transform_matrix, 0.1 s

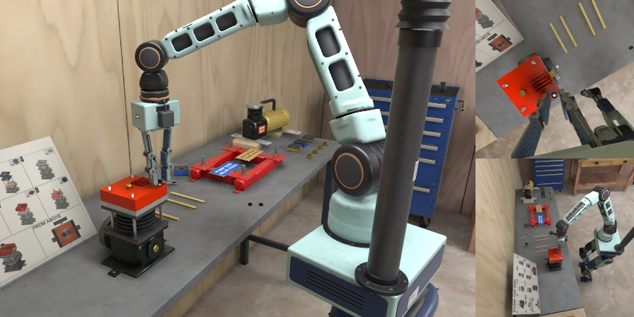R 465 190 226, 0 -1 -100, -7 -100 1, 23. Base. Camera -294 757 605, 62 -70 -34, -74 -67 2
matrix: 0.997 -0.075 0.003 0.465 -0.075 -0.997 -0.008 0.190 0.004 0.008 -1.000 0.226; gripper: 0.023
base: 0.000 0.000 0.000

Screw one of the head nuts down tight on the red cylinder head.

matrix: 1.000 -0.005 0.004 0.465 -0.005 -1.000 -0.006 0.190 0.004 0.006 -1.000 0.226; gripper: 0.000
